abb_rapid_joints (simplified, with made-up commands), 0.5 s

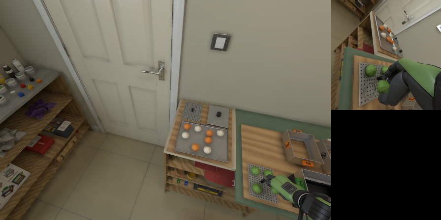R joints -45 61 91 -5 29, 286 -510 77, 15 -38 -91, 92 38 -1, 34, tips 16 22 124, 24 71 125, 6 71 125, -10 41 61. Torso joints 867. Base. Camera 128 -9 821, 67 -8 -74, -11 -99 0
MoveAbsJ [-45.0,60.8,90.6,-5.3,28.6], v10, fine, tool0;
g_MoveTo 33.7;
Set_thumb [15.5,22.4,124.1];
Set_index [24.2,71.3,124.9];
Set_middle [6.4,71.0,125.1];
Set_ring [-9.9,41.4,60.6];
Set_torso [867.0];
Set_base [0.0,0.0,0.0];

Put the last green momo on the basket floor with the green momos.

MoveAbsJ [-43.7,58.8,90.3,-7.1,28.3], v20, fine, tool0;
g_MoveTo 18.7;
Set_thumb [16.0,26.3,123.5];
Set_index [23.8,69.8,124.9];
Set_middle [6.3,69.6,124.8];
Set_ring [-9.9,41.4,60.9];
Set_base [0.1,0.0,0.0];
